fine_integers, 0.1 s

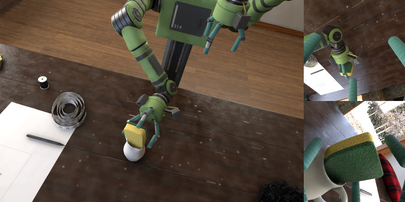R 690 -88 133, 96 -26 -7, 7 -2 100, 96. L 454 77 364, 0 0 -100, 0 100 0, 102. Camera 1067 -61 730, -67 -1 -74, -19 97 16
68968,-8802,13316,13758,10586,9852,9619,45375,7739,36363,23,-31414,11,10200

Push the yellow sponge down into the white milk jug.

69551,-8993,14022,13739,10590,9887,10033,45366,7722,36366,23,-31416,9,10200
